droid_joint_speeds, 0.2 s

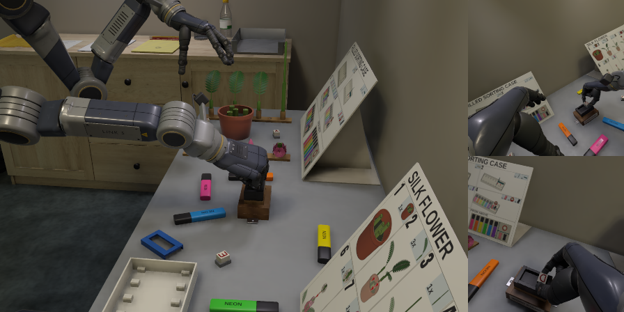R joints -51 51 62 54 -16 -41 -2, 646 100 83, 11 45 -89, 99 1 13, 7, tips 16 30 124, 16 60 126, 7 45 62, -10 43 56, -22 42 50. L joints 50 36 -20 106 53 -92 -6, 506 292 280, 21 -34 -92, -95 14 -27, 96, tips 15 12 123, 21 -106 124, 4 -106 125, -13 -107 122, -28 -104 102. Torso joints 589. Base. Camera 716 -769 558, -12 89 -43, 99 13 0

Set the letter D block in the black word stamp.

[0.18, 0.16, 0.00, -0.22, -0.22, -0.24, 0.15, 1.00, -0.009, -0.002, -0.005, 0.000, 0.000, 0.000, 0.000, 0.000, 0.000, 0.000, 0.000, 0.000, 0.000, 0.000, 0.000, 0.00, 0.00, 0.00, 0.00, 0.00, 0.00, 0.00, 0.00, 0.000, 0.000, 0.000, 0.000, 0.000, 0.000, 0.000, 0.000, 0.000, 0.000, 0.000, 0.000, 0.000, 0.000, 0.000, 0.000, 0.000, 0.000, 0.00]
